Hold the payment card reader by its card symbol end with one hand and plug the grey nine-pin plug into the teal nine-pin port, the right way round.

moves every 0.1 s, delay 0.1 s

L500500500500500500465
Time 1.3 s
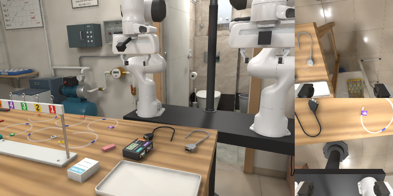C515 R486528476500600500413500549080e496461595 L586524421500600500587500451080e653460520

R500502497 L496503500499504501500
R500504493 L489507499498510502500
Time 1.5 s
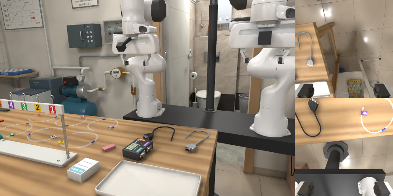C515 R486528476500600500413500549080e496461595 L585524421499600499586500449080e653460520

R501507488500500499500 L482512498497517502500
R501509484 L477516497495523502500
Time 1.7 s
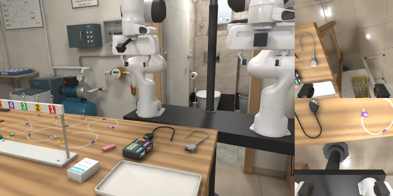C515 R486529473501600500413501549080e496461592 L581527420498600498579500439070e652460518

R501510481499499499500 L475519497494526503500
R501511480499499498500 L473520497493528503500
